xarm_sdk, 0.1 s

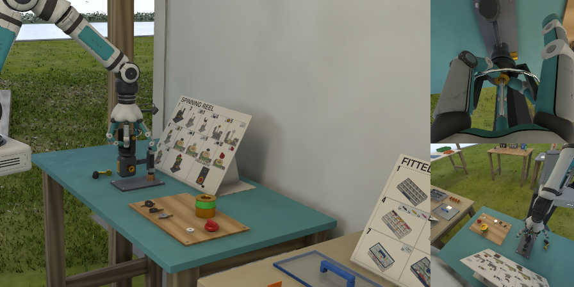R 495 -147 137, 0 0 -100, -97 -24 0, 20, tips 0 -19 132, 92 -30 144, 10 15 132, -11 14 132, -98 -32 142. Camera -685 -1595 655, 72 64 -26, 67 -74 4
arm.set_servo_cartesian([495.2, -146.8, 136.5, -180.0, -0.1, -76.2])
arm.set_gripper_position(109)
arm.move_thumb(0.0, -18.6, 132.0)
arm.move_index(92.0, -30.2, 144.2)
arm.move_middle(10.1, 14.8, 132.2)
arm.move_ring(-10.7, 14.4, 132.3)
arm.move_little(-97.5, -31.6, 141.7)

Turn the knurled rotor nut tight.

arm.set_servo_cartesian([495.4, -146.8, 136.7, -180.0, -0.1, -91.2])
arm.set_gripper_position(30)
arm.move_thumb(0.0, -17.1, 131.4)
arm.move_index(92.7, -30.1, 143.9)
arm.move_middle(9.7, 13.3, 131.7)
arm.move_ring(-9.2, 12.4, 131.2)
arm.move_little(-99.0, -32.0, 141.0)
